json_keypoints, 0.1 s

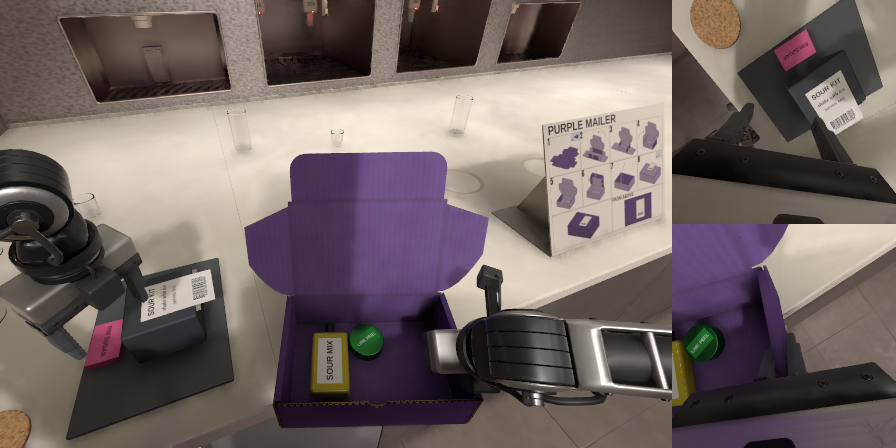R 373 -174 69, 49 0 -87, 0 -100 0, 9. L 373 292 161, 9 15 -98, 91 -42 2, 81. Base. Head -1 38. Camera 126 -1 510, 79 -1 -62, -2 -100 0
{"right": {"points": [314.5, -174.2, 173.8, 373.0, -159.9, 69.0, 373.0, -189.0, 69.1]}, "left": {"points": [361.6, 274.6, 279.3, 418.6, 271.1, 162.3, 327.0, 313.5, 160.0]}, "base": [0.0, 0.0, 0.000], "head": [-0.016, 0.667]}

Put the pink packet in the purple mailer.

{"right": {"points": [314.2, -175.0, 174.4, 372.9, -164.1, 69.8, 372.9, -184.1, 69.7]}, "left": {"points": [375.1, 296.9, 277.5, 434.4, 300.6, 160.5, 332.5, 329.6, 157.8]}}
